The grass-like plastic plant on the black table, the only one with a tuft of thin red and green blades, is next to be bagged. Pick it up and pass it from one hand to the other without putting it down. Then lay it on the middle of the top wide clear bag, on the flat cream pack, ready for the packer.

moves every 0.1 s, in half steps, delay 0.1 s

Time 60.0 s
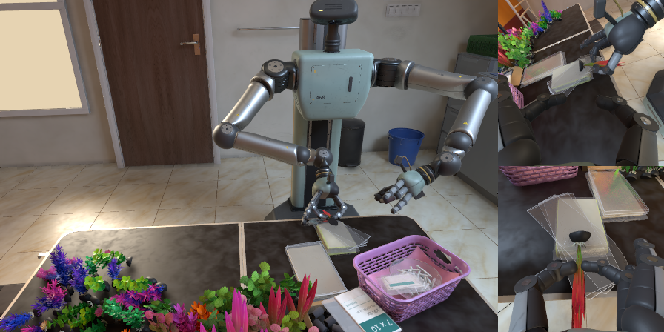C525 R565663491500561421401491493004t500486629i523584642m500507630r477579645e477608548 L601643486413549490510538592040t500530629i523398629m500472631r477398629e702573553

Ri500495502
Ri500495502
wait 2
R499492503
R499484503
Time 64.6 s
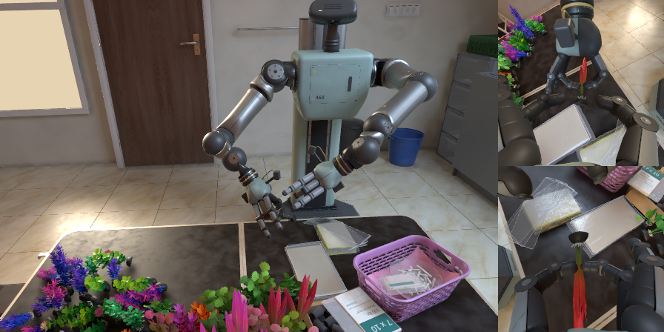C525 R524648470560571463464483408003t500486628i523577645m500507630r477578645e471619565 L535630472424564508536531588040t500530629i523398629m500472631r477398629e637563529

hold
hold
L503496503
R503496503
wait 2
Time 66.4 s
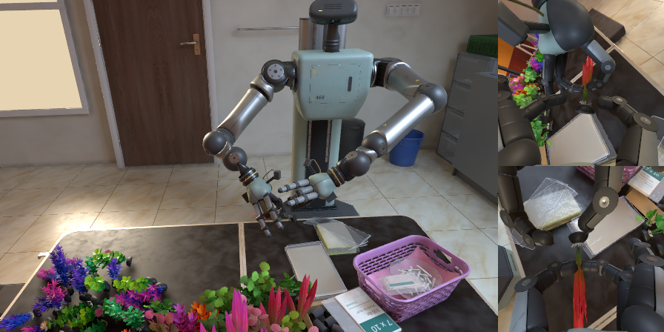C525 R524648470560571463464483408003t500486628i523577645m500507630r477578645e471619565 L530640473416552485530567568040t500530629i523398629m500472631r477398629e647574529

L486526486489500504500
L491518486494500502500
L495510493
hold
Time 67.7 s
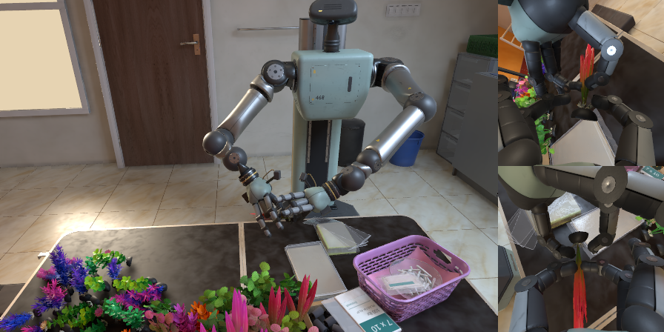C525 R524648470560571463464483408003t500486628i523577645m500507630r477578645e471619565 L526648469414548481528574561027t500524629i523398629m500479631r477398629e641581530

Lt500497499m500505500
Lt500496499m500505500
Lt500496500m500505500
Lt500496500m500505500
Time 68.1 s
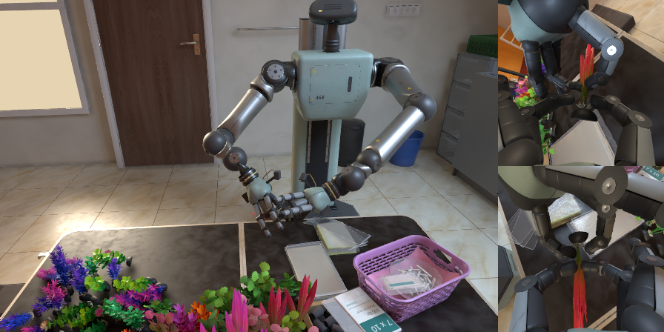C525 R524648470560571463464483408003t500486628i523577645m500507630r477578645e471619565 L526648469414548481528574561019t500521629i523398629m500485631r477398629e640581530

Lt500496500m500505500
Lt500496500m500505500
Lt500496500m500505500
Lt500495500m500505500
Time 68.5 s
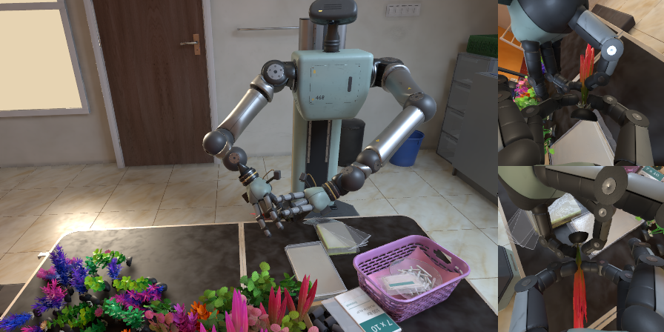C525 R524648470560571463464483408003t500486628i523577645m500507630r477578645e471619565 L526648469414548481528574561008t500516629i523398629m500491631r477398629e640581530

Lt500495500m500504500
Lt500499499m500502499
Lt500498497i500504504m500504496r500504504
Li500506505m500506495r500506505
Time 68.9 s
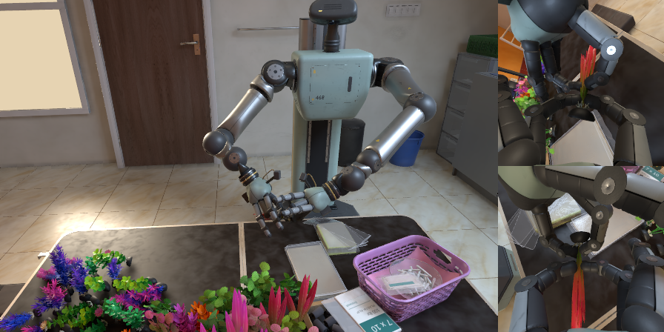C525 R524648470560571463464483408003t500486628i523577645m500507630r477578645e471619565 L526648469414548481528574561003t500514630i523398629m500493631r477398629e640581530

Lt500496497i500506505m500507496r500506505
Li500506505m500506498r500506505
Li500506505m500505498r500506505
Li500507505r500507505
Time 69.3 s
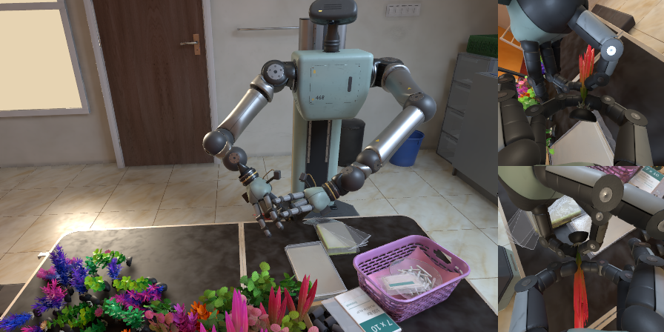C525 R524648470560571463464483408003t500486629i523577645m500507630r477578645e471619565 L526648469414548481528574561001t500514629i523403634m500495630r477403634e640581530

Li500506504r500506504
hold
Li500505503r500505503
Rt500503499m500496498
Rt500501500m500498500 Li500505503r500505503
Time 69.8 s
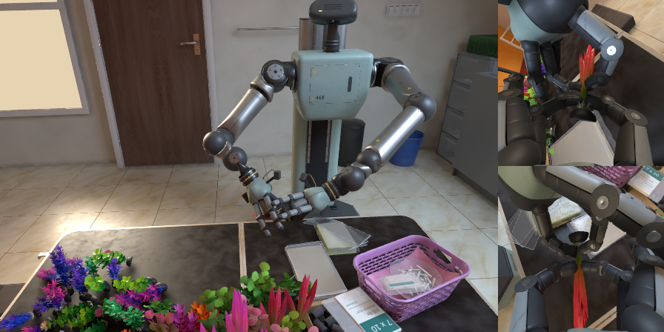C525 R524648470560571463464483408003t500486629i523577645m500507630r477578645e471619565 L526648469414548481528574561001t500514629i523411640m500495630r477411640e640581530

Rt500499500m500501500
hold
Rt500499499m500501499 Lt500497499i500501500m500503498r500501500
Rt500499499 Li500499499r500499499
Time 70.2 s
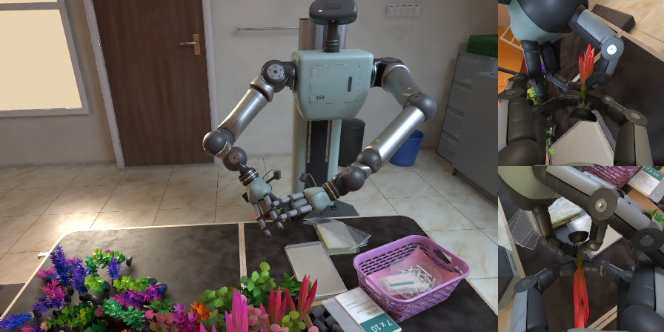C525 R524648470560571463464483408006t500485629i523577645m500508630r477578645e471619565 L526648469414548481528574561001t500514629i523416643m500495630r477416643e640581530

Rt500497500m500503500
Rt500492501i500508496m500509500r500508496 Li500500499r500499499
Rt500488500i500514492m500515500r500514492
Rt500488500i500514492m500515500r500514492 Lt500497499m500504498
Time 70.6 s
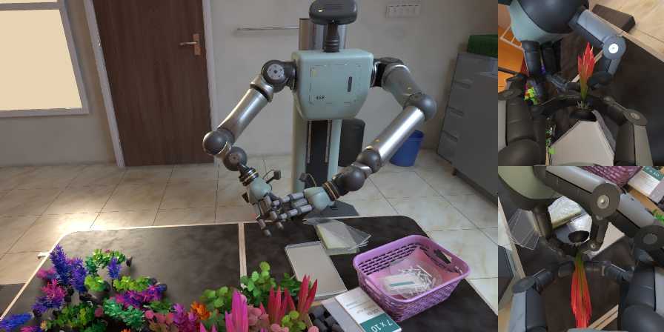C525 R524648470560571463464483408012t500482629i523578645m500512630r477579644e471619565 L526648469414548481528574561001t500513629i523415642m500495630r477415642e640581530

Rt500489500i500513492m500513500r500513492 Lr500501500
Rt500492501i500510493m500509501r500510493 Li500501501
Rt500495501i500508494r500508494 Lm500505498r500501501
Rt500499501i500507495r500507495 Lr500501501
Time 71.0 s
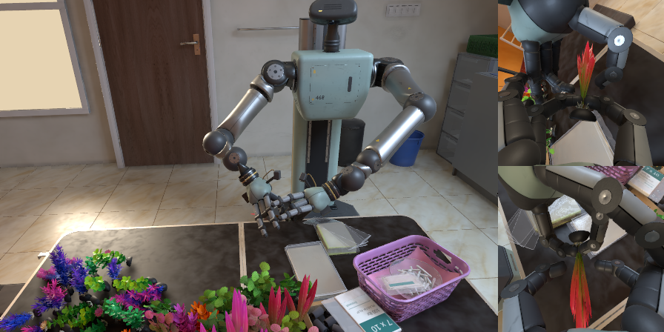C525 R524648470560571463464483408041t500469629i523595635m500528630r477595635e471619565 L526648469414548481528574561001t500513629i523416641m500495630r477417642e640581530

Rt500501500r500505496 Lt500497498i500502501
Rt500501500i500503497 Lt500496498i500503501m500505497r500502501
Li500503502r500502501
Ri500499501
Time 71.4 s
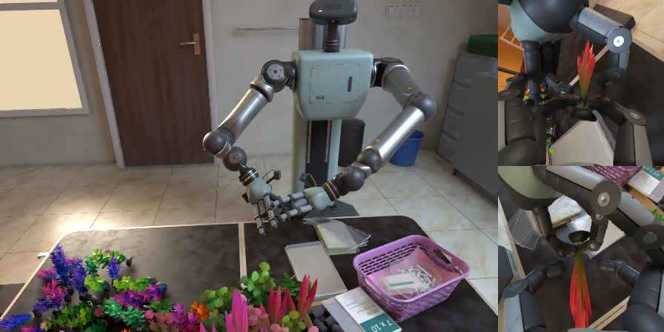C525 R524648470560571463464483408044t500468629i523602630m500530631r477602630e471619565 L526648469414548481528574561000t500513629i523417642m500495630r477417643e640581530

Ri500498502 Li500502502m500506497r500502501
Li500503501r500502501
R501494502i500500499 Lr500502501
R497480503 Lr500502501
